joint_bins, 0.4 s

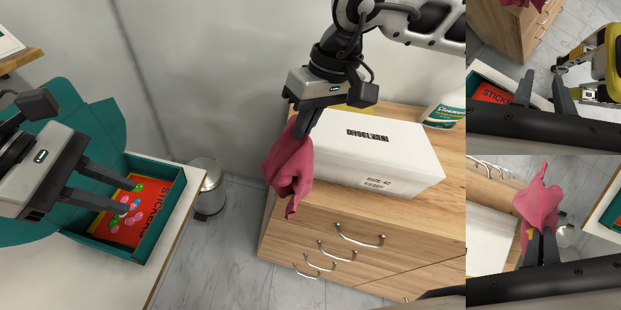R joints 94 54 -85 117 -80 93 -127, 380 -183 1078, -2 8 -100, -20 98 9, 4. L joints 52 73 -47 138 -70 69 -36, 284 134 1078, -5 -64 -77, -100 8 0, 29. Torso joints 479. Base. Head -8 50. Camera 116 -11 1348, 64 -9 -77, -14 -99 0

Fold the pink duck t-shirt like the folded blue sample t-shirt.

128 128 128 128 128 128 128 3 128 128 128 128 128 128 128 66 128 135 128 128 128 128
